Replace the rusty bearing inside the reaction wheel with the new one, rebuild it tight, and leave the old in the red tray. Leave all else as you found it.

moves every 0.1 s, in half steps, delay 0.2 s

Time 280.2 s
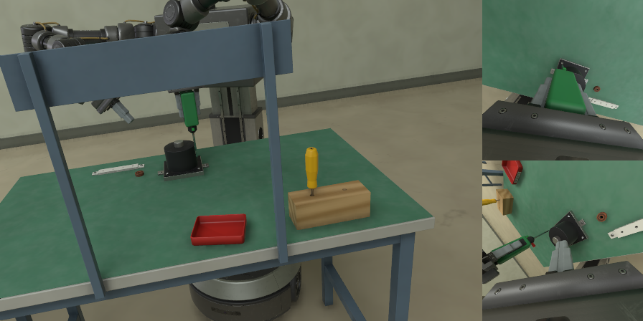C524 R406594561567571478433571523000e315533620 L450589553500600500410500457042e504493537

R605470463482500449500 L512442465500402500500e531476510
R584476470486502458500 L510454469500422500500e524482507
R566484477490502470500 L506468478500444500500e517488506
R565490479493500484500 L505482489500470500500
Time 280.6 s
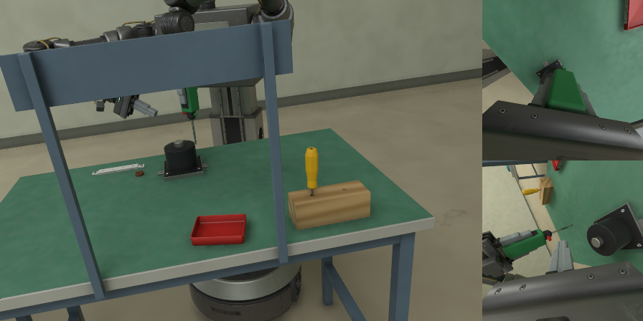C524 R426588553586541471461591513000e318547613 L452578546500600500456500410042e511488538

R572498478497500493500 L501492498500490500500
R566500480
R555500482
R541500487
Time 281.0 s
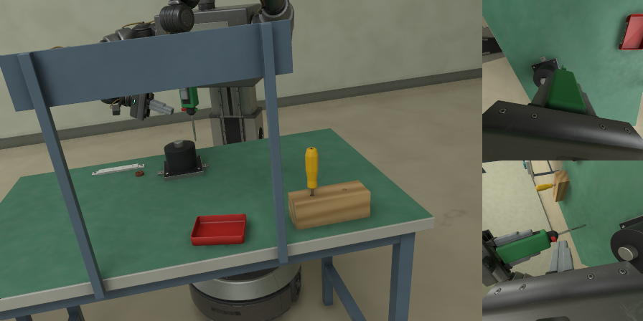C524 R440587549589534470468594511000e325553602 L452575545500600500468500405042e512488539

R529500492e522494471
R514500497e511496486 L498498503500500500500
hold
R491498504
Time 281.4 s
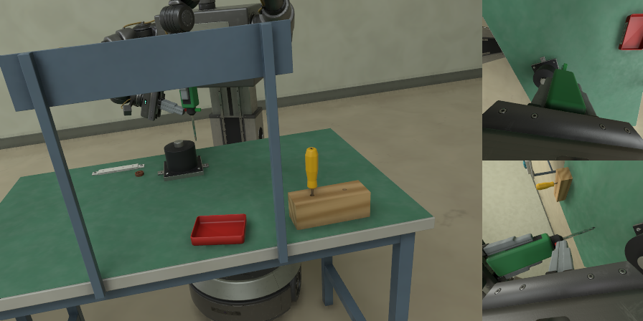C524 R446587546589534470468594511000e329553596 L452575544500600500468500405042e512488539

R480498506
R469500512
R468500513
R479500508 L500498500
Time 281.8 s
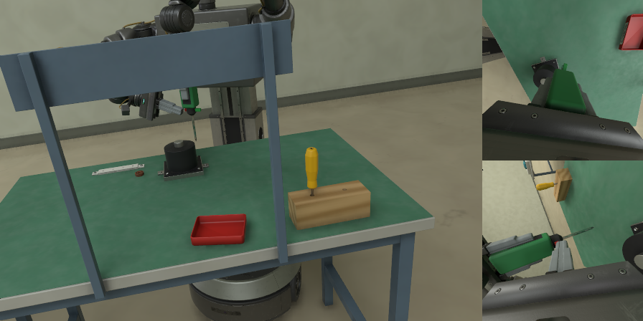C524 R443587548589534470468594511000e327553600 L452576545500600500468500405042e512488539

hold
hold
hold
hold
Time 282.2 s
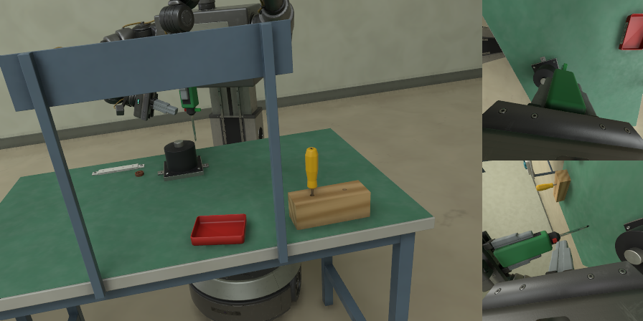C524 R440587549589534470468594511000e325553602 L452576544500600500468500405042e512488539

hold
R481522507505500515540 L511506505500522500500
R461548514511500532540 L525514508500546500500
R443572521516500547540e500440496 L541524513500572500500e517502496
